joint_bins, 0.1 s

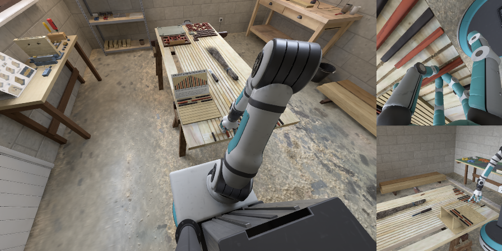R joints 33 23 132 4 20 -126, 400 -214 781, 8 -3 -100, 1 100 -3, 11, tips 0 -14 146, 89 -29 145, 8 10 145, -8 11 145, -97 -31 142. Torso joints 604. Base. Head -15 56. Camera 10 167 1538, 54 -14 -83, -26 -97 0

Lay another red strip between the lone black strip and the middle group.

128 129 128 128 127 128 0 128 128 128 128 128 128 128 128 128 128 128 128 128 128 128 128 128 128 128 128 128
